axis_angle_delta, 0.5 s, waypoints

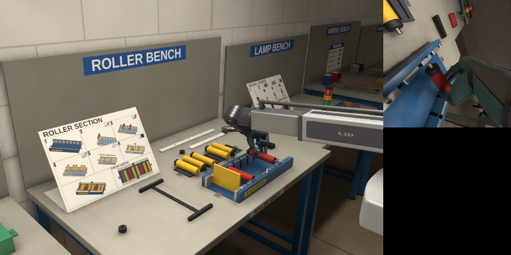R 621 -54 76, -46 -2 -89, 4 -100 0, 25, tips 15 27 122, 24 67 123, 7 66 122, -8 29 64, -17 31 57. Base. Camera -115 1110 704, 66 -66 -35, -70 -71 1

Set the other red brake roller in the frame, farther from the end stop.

position: 0.1 0.1 -2.6; rotation: -0.26 0.89 0.37 0.9; gripper: 1.0; thumb: 0.2 2.3 -0.9; index: -0.2 -1.3 -0.3; middle: 0.0 -1.0 -0.4; ring: 0.0 0.0 -0.1; little: 0.1 -0.1 0.1
base: 0.0 0.0 0.0
